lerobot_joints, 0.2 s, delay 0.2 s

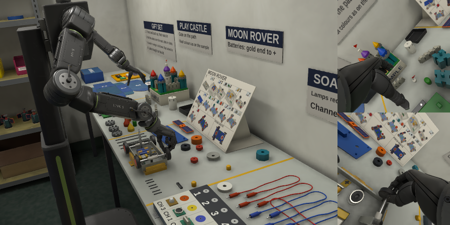R joints -41 47 3 108 24 -31 26, 299 -392 876, -3 0 -100, 100 -4 -3, 10, tips 13 28 104, 20 50 106, 5 51 105, -8 36 47, -18 35 43. L joints 78 79 -126 111 13 -24 77, 410 357 962, 0 0 -100, -98 18 0, 81, tips 13 10 103, 18 -89 104, 3 -90 105, -11 -90 102, -24 -88 86. Torso joints 920. Base. Camera -78 -1470 1451, 33 88 -35, 92 -38 -9
{"right_j1.pos": -40.7, "right_j2.pos": 47.3, "right_j3.pos": 2.5, "right_j4.pos": 107.6, "right_j5.pos": 24.2, "right_j6.pos": -30.6, "right_j7.pos": 26.4, "right_grip.pos": 12, "right_thumb_x.pos": 13.1, "right_thumb_y.pos": 27.8, "right_thumb_z.pos": 104.5, "right_index_x.pos": 20.3, "right_index_y.pos": 50.1, "right_index_z.pos": 105.6, "right_middle_x.pos": 5.4, "right_middle_y.pos": 50.7, "right_middle_z.pos": 104.8, "right_ring_x.pos": -8.5, "right_ring_y.pos": 36.1, "right_ring_z.pos": 47.0, "right_little_x.pos": -18.4, "right_little_y.pos": 35.1, "right_little_z.pos": 42.6, "left_j1.pos": 77.7, "left_j2.pos": 78.8, "left_j3.pos": -125.9, "left_j4.pos": 111.0, "left_j5.pos": 13.1, "left_j6.pos": -23.6, "left_j7.pos": 77.0, "left_grip.pos": 100, "left_thumb_x.pos": 12.6, "left_thumb_y.pos": 10.4, "left_thumb_z.pos": 103.3, "left_index_x.pos": 17.7, "left_index_y.pos": -89.1, "left_index_z.pos": 104.2, "left_middle_x.pos": 3.4, "left_middle_y.pos": -89.6, "left_middle_z.pos": 105.2, "left_ring_x.pos": -10.5, "left_ring_y.pos": -90.1, "left_ring_z.pos": 102.1, "left_little_x.pos": -23.7, "left_little_y.pos": -87.9, "left_little_z.pos": 85.7, "t1.pos": 919.9, "forward.pos": 0.0, "left.pos": 0.0, "turn_left.pos": 0.0}

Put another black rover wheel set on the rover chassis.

{"right_j1.pos": -40.2, "right_j2.pos": 47.0, "right_j3.pos": 2.1, "right_j4.pos": 107.0, "right_j5.pos": 23.9, "right_j6.pos": -30.4, "right_j7.pos": 26.2, "right_grip.pos": 0, "right_thumb_x.pos": 13.8, "right_thumb_y.pos": 38.2, "right_thumb_z.pos": 101.4, "right_index_x.pos": 19.4, "right_index_y.pos": 45.1, "right_index_z.pos": 104.1, "right_middle_x.pos": 5.2, "right_middle_y.pos": 47.5, "right_middle_z.pos": 103.6, "right_ring_x.pos": -8.9, "right_ring_y.pos": 35.6, "right_ring_z.pos": 46.6, "right_little_x.pos": -18.1, "right_little_y.pos": 35.1, "right_little_z.pos": 42.5, "left_j1.pos": 77.7, "left_j2.pos": 78.8, "left_j3.pos": -125.9, "left_j4.pos": 111.0, "left_j5.pos": 13.0, "left_j6.pos": -23.6, "left_j7.pos": 77.0, "left_grip.pos": 100, "left_thumb_x.pos": 12.6, "left_thumb_y.pos": 10.4, "left_thumb_z.pos": 103.3, "left_index_x.pos": 17.7, "left_index_y.pos": -89.1, "left_index_z.pos": 104.2, "left_middle_x.pos": 3.4, "left_middle_y.pos": -89.6, "left_middle_z.pos": 105.2, "left_ring_x.pos": -10.5, "left_ring_y.pos": -90.1, "left_ring_z.pos": 102.1, "left_little_x.pos": -23.7, "left_little_y.pos": -87.9, "left_little_z.pos": 85.7, "t1.pos": 919.9, "forward.pos": -0.1, "left.pos": -0.1, "turn_left.pos": 0.0}
